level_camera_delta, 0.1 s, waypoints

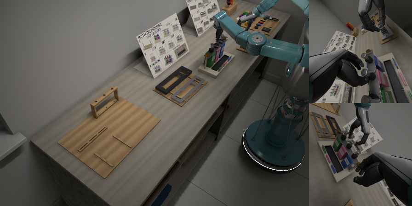R 602 916 1578, 0 100 0, -98 0 22, 15, tips 15 32 125, 24 62 126, 6 62 126. L 426 932 1511, -1 100 0, -21 -1 -98, 33, tips 15 -23 124, 23 -71 125, 7 -71 125. Base. Camera 1139, 0 72 70, 100 -1 0

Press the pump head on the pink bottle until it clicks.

R500500499500500500501t500499500i500500500m500500500 L500512500500499500501t500500500i500500500m500500500 B500499500
